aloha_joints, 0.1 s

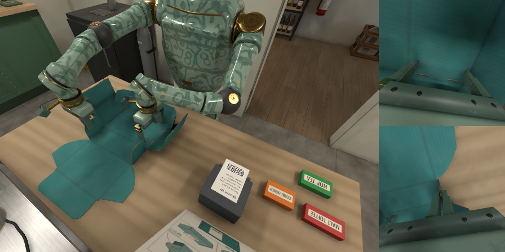R joints 94 9 -86 41 118 -109 66, 646 -137 55, -1 -2 -100, 2 -100 2, 6. L joints 68 13 -60 86 107 -135 21, 512 55 15, 0 -1 -100, -100 -2 0, 110. Torso joints 285. Base. Camera 829 408 550, -58 -33 -74, -52 86 2
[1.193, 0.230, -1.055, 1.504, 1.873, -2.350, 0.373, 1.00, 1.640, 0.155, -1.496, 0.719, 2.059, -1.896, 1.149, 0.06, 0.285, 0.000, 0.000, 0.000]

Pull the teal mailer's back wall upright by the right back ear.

[1.164, 0.225, -1.045, 1.494, 1.830, -2.333, 0.327, 1.00, 1.640, 0.140, -1.493, 0.686, 2.055, -1.894, 1.131, 0.00, 0.284, 0.000, 0.000, 0.000]
